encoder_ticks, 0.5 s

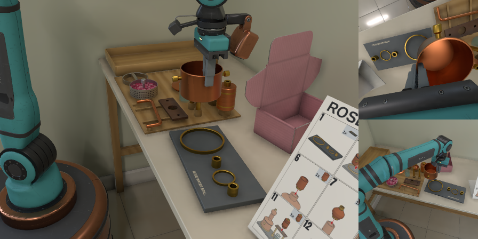R joints 26 -2 100 1 82 -29, 580 -256 198, 1 1 -100, -4 100 1, 4. Camera 324 -1004 531, 21 84 -49, 97 -23 2
2349,2027,3184,2054,2977,1722,4

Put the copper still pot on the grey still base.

2402,2064,3245,2054,2881,1674,0
